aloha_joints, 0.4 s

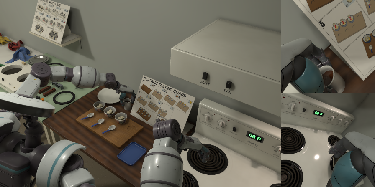R joints 109 122 -55 131 -100 92 -121, 341 -639 327, -1 0 -100, 63 -78 0, 119, tips 21 -14 152, 30 130 154, 6 130 155. L joints 128 17 -120 72 91 -34 31, 923 -39 57, 1 0 -100, -87 50 -1, 52, tips 21 -20 153, 34 -92 155, 9 -93 155. Torso joints 454. Camera -456 -780 1248, 74 34 -58, 41 -91 -1
[2.230, 0.303, -2.100, 1.261, 1.583, -0.601, 0.535, 0.44, 0.021, -0.020, 0.153, 0.034, -0.092, 0.155, 0.009, -0.093, 0.155, 1.909, 2.124, -0.963, 2.295, -1.753, 1.605, -2.106, 1.00, 0.021, -0.014, 0.152, 0.030, 0.130, 0.154, 0.006, 0.130, 0.155, 0.454]

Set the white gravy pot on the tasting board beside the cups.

[2.230, 0.303, -2.100, 1.261, 1.584, -0.601, 0.534, 0.30, 0.022, -0.029, 0.152, 0.033, -0.088, 0.154, 0.009, -0.088, 0.153, 1.909, 2.124, -0.962, 2.295, -1.753, 1.605, -2.106, 1.00, 0.021, -0.014, 0.152, 0.030, 0.130, 0.154, 0.006, 0.130, 0.155, 0.454]
